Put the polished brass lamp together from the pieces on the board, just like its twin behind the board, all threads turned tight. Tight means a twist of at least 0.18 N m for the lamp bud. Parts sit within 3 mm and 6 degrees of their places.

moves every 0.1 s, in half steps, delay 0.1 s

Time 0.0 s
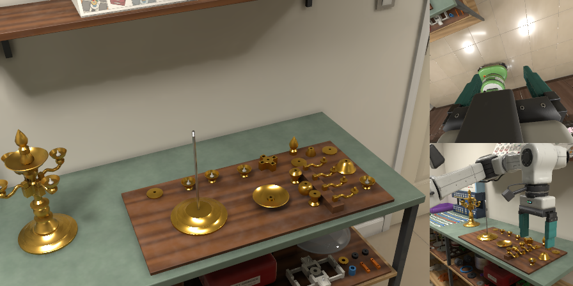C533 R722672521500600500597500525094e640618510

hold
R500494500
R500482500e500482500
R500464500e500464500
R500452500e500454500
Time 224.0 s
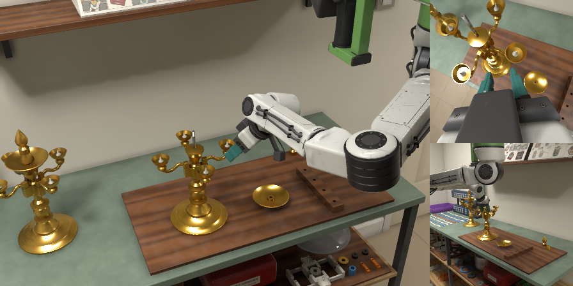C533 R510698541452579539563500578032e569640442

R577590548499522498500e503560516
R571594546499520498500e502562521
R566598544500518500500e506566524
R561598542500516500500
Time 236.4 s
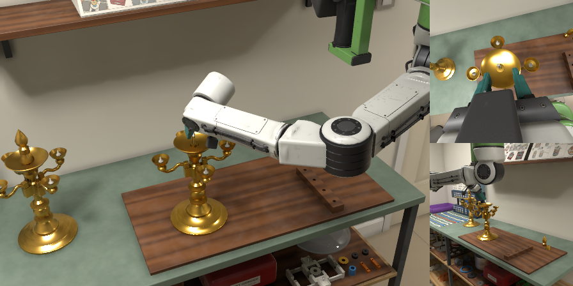C533 R485676539477579557593500537048e559632450

R580522571500494500500e499482498
R586526577500494500500
R590534579500494500500
R589540578500494500500
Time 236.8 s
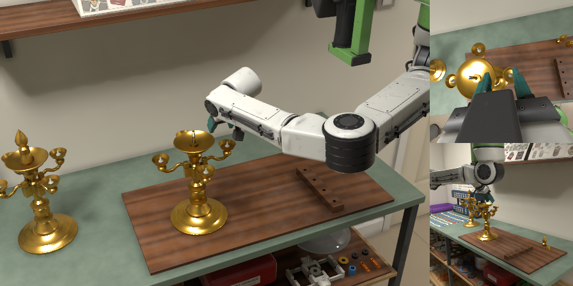C533 R502681554475579556591500541048e558629451

R588546576499494498500e469496535
R587548574499494498500e464506543
R587552572500494500500e464530550
R586558570502492499500e468554553
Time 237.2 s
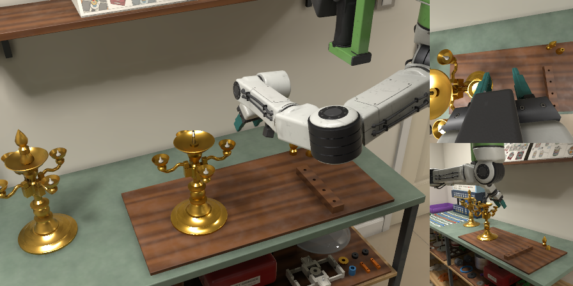C533 R520691570472579554589500545048e551632459

R584560571502492499500
R581560570500492500500
R581562570498494501500
R581562570500494500500
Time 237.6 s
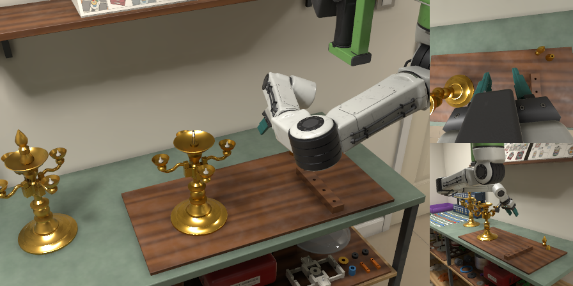C533 R538704585469579554587500550048e546649474

R581562570500494500500
R580562571500494500500e503584596
R578564572500494500500e511580599
R576566572500492500500e520580600
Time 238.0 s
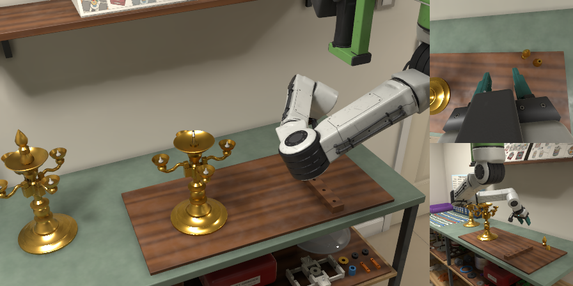C533 R555717600467579552585500553048e546667494

R578566572500494500500e531576600
R576566572500494500500e538570597
R569560566500494500500
R558550556500496500500
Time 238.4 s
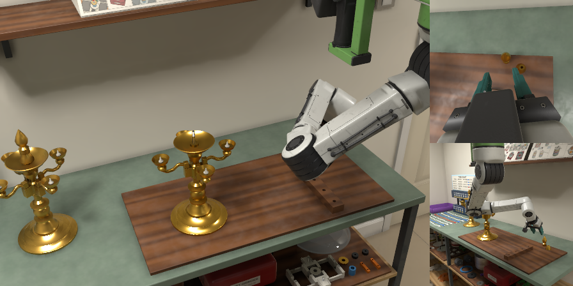C533 R571732616465579550582500558048e554682514

R540534539500498500500
R523520523500498500500
R511508511
hold
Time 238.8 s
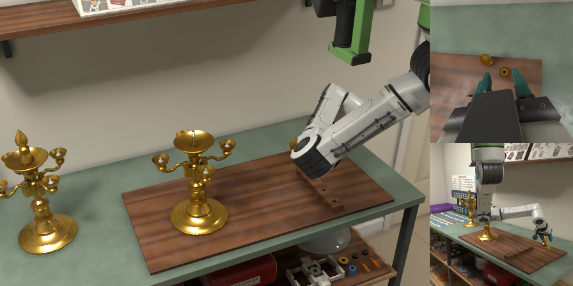C533 R579738623464579549580500559048e559687521

hold
R500500500
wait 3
R493520509
R486542519
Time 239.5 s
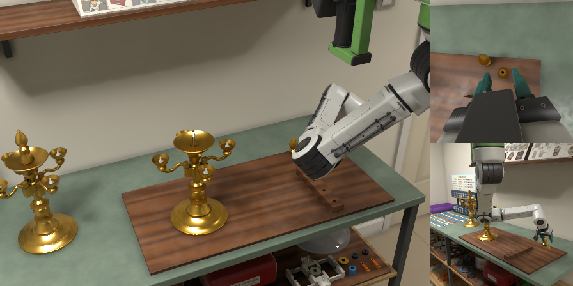C533 R579739624464579550581500559048e559688522

R485558521
R488560518e512510512
R493550509e508508510
R497532503
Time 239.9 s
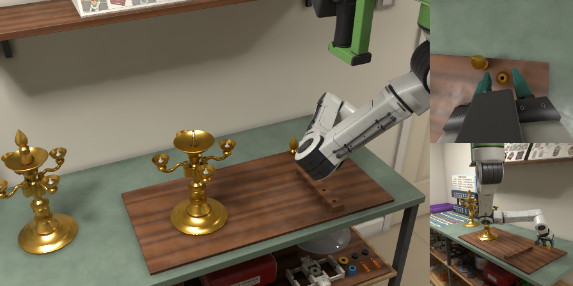C533 R576751628464579549581500559048e562690524

R500514500
hold
hold
hold
R500472500
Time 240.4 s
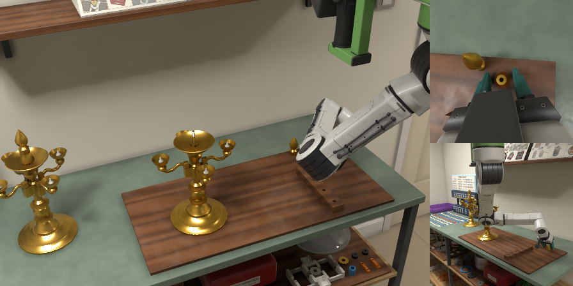C533 R576754628464579550581500559048e562690524

R501446497
R510436487
R517440478
R517454478
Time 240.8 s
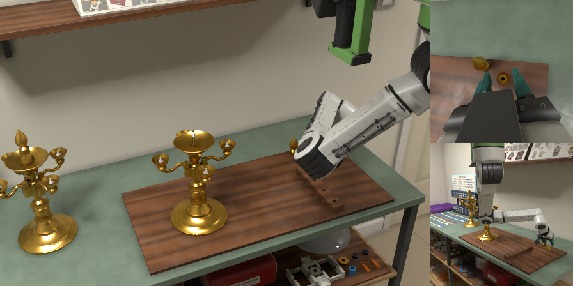C533 R577743626464579550581500559048e560688522

R511472485e491490495
hold
hold
R500500500
